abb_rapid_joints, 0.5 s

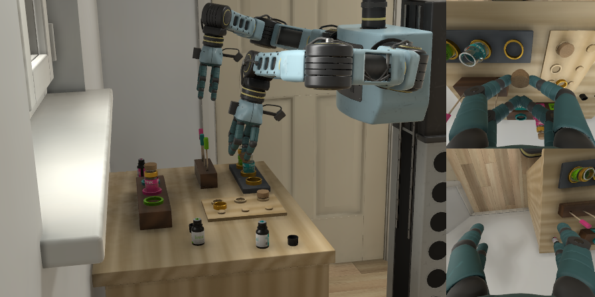R joints 100 58 -82 111 92 -98 -32, 468 -233 201, 17 -2 -99, 9 100 0, 112, tips 19 -66 131, 19 66 131, -19 66 131, -19 -66 131. L joints 100 40 -100 121 80 -82 -7, 432 96 101, 26 1 -97, 0 100 1, 21, tips 18 18 130, 19 -20 131, -19 -5 126, -19 5 126. Torso joints 623. Base. Camera 684 1572 522, -14 -95 -26, -99 15 -3
T_ROB_R: MoveAbsJ [99.6,58.1,-81.5,111.3,92.2,-98.4,-31.9], vmax, fine, tool0;
T_ROB_R: g_MoveTo 111.7;
T_ROB_R: Set_thumb [18.6,-65.9,131.1];
T_ROB_R: Set_index [18.6,65.7,131.2];
T_ROB_R: Set_middle [-18.6,65.7,131.2];
T_ROB_R: Set_ring [-18.6,-65.7,131.2];
T_ROB_L: MoveAbsJ [100.3,39.5,-99.7,121.5,79.9,-81.7,-7.2], vmax, fine, tool0;
T_ROB_L: g_MoveTo 21.5;
T_ROB_L: Set_thumb [18.2,18.0,129.6];
T_ROB_L: Set_index [18.6,-19.7,130.6];
T_ROB_L: Set_middle [-18.6,-4.8,125.9];
T_ROB_L: Set_ring [-18.6,4.8,125.9];
Set_torso [623.4];
Set_base [0.0,0.0,0.0];

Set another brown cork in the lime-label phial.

T_ROB_R: MoveAbsJ [99.4,58.2,-81.6,111.5,92.2,-98.2,-31.8], vmax, fine, tool0;
T_ROB_L: MoveAbsJ [99.3,11.4,-94.3,99.4,89.6,-86.0,-2.0], vmax, fine, tool0;
T_ROB_L: g_MoveTo 6.8;
T_ROB_L: Set_thumb [18.3,-10.7,115.6];
T_ROB_L: Set_index [18.6,24.3,101.6];
T_ROB_L: Set_middle [-18.6,22.0,106.4];
T_ROB_L: Set_ring [-18.6,-22.0,106.4];
Set_torso [624.6];
Set_base [0.0,-0.1,0.0];
